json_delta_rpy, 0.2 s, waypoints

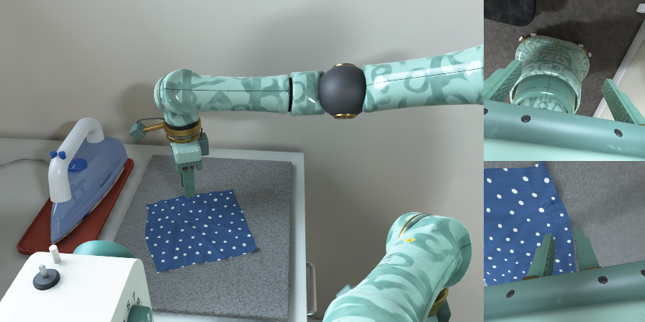R 646 -349 805, 0 1 -100, 35 -93 -1, 28. L 285 -20 789, -1 0 -100, 0 -100 0, 110. Camera 459 373 1384, 9 -81 -57, -99 -10 -1

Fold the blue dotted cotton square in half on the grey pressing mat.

{"right": {"position": {"x": -0.6, "y": -3.1, "z": -7.9}, "rotation": {"roll": 0.0, "pitch": 0.0, "yaw": -0.3}}, "left": {"position": {"x": 0.1, "y": -0.1, "z": -0.2}, "rotation": {"roll": 0.1, "pitch": -0.5, "yaw": 0.0}}}
